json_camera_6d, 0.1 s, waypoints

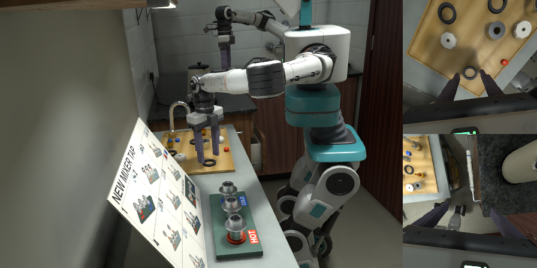R 122 -305 1523, 9 92 37, 20 -38 90, 128. L 25 76 1112, 8 92 37, 72 -31 61, 63. Base. Camera 1367, -9 -92 -37
{"right": {"position": [0.122, -0.305, 1.523], "rotation": [-0.976, 0.002, 0.219, 0.201, -0.383, 0.901], "gripper": 0.128}, "left": {"position": [0.025, 0.076, 1.112], "rotation": [-0.685, -0.218, 0.696, 0.724, -0.314, 0.614], "gripper": 0.063}, "base": [0.000, 0.000, 0.000]}

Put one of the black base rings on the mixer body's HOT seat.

{"right": {"position": [0.122, -0.305, 1.523], "rotation": [-0.976, 0.002, 0.219, 0.201, -0.383, 0.901], "gripper": 0.128}, "left": {"position": [0.027, 0.090, 1.118], "rotation": [-0.690, -0.217, 0.691, 0.719, -0.320, 0.617], "gripper": 0.063}, "base": [0.000, 0.000, 0.000]}
